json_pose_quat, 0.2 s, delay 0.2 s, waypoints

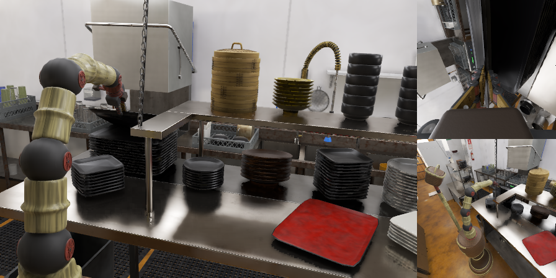R 836 71 303, 76 13 -64, -65 13 -75, 6. Camera -683 -453 643, 96 7 -28, 9 -100 4
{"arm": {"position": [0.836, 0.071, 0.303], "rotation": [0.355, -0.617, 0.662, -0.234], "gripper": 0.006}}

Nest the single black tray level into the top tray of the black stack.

{"arm": {"position": [0.817, 0.074, 0.268], "rotation": [0.345, -0.620, 0.668, -0.226], "gripper": 0.000}}
